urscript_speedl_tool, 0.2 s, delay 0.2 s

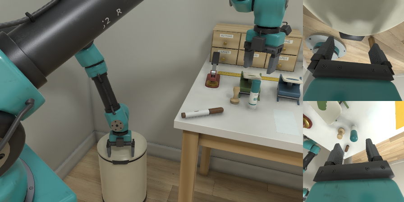R 328 288 781, 1 100 -1, 71 -1 -71, 62. L -130 788 990, 1 99 -13, 100 0 3, 94. Camera 1192, 0 47 88, 100 -1 0

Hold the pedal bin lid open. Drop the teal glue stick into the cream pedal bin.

speedl(in_tool([0.000, 0.000, 0.128, 0.00, 0.00, 0.00]), a=5) # right
rq_move(87) # right
speedl(in_tool([-0.001, 0.001, 0.085, 0.00, 0.00, 0.00]), a=5) # left
rq_move(0) # left
